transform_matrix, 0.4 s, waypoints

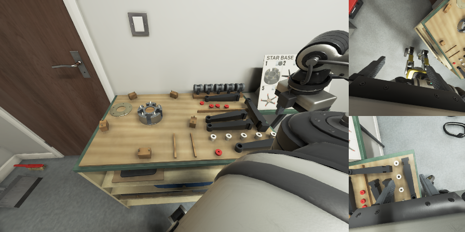R 90 -509 186, -18 -27 -94, -84 54 0, 65. L 295 235 485, 0 0 -100, 0 -100 0, 110. Base. Head -38 43. Camera 105 -51 450, 58 -45 -68, -62 -79 0
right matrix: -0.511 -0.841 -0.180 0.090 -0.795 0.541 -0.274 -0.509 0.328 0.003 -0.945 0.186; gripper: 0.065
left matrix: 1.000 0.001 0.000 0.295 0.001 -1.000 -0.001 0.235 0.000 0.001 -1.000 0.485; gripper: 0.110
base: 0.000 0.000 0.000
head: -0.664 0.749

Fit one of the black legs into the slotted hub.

right matrix: -0.504 -0.845 -0.176 0.068 -0.799 0.534 -0.277 -0.538 0.329 0.001 -0.944 0.092; gripper: 0.047
left matrix: 1.000 0.001 0.000 0.295 0.001 -1.000 0.000 0.234 0.000 0.000 -1.000 0.485
